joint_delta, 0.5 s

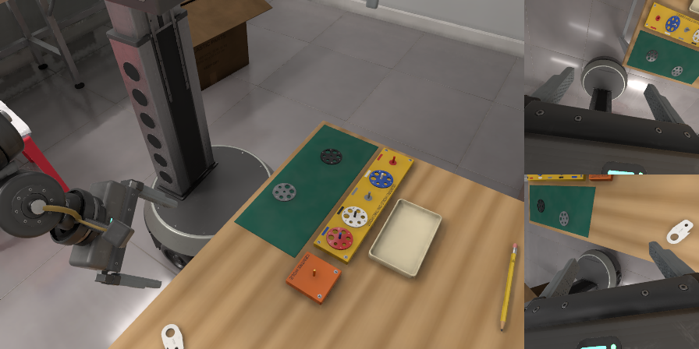R joints 30 87 -39 92 -60 26 80, 428 -547 125, 29 49 -82, 37 -85 -38, 110. L joints 138 -7 -141 93 -30 44 -167, 526 33 301, 0 0 -100, 0 -100 0, 110. Torso joints 745. Camera 750 -733 628, -38 56 -74, 85 53 -4

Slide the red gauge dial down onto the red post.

R795342198417479424402500 L500500500499500501499500
